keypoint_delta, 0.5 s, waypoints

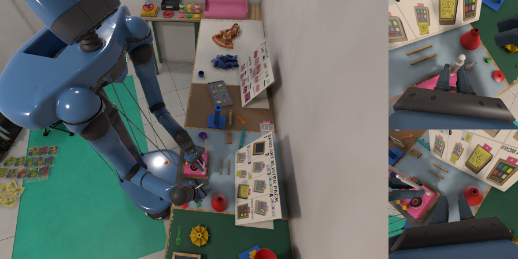R 31 1038 332, 52 76 39, 59 0 -80, 26. L 18 1079 458, 49 77 -42, -66 1 -75, 20. Base. Camera 1191, -2 84 55, 100 3 0

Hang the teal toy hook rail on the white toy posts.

R500500500 L473468522493502495504504515 B500500500
